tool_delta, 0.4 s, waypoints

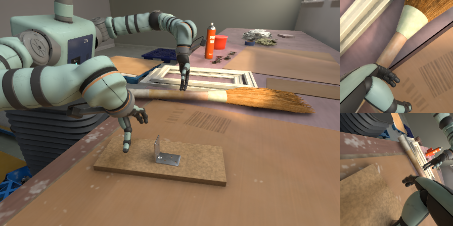R -84 298 410, 20 98 -9, 16 6 99, 81, tips 12 -31 89, 17 109 90, 4 109 91. L 54 264 720, -16 54 -83, -11 -84 -53, 45, tips 13 -11 105, 18 -68 105, 3 -68 106. Camera 362, 0 48 88, 100 -1 0

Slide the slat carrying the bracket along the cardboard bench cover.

R505498460500500500500t501499500i500501500m500501500 L500500500500500500499t500500500i500500500m500500500
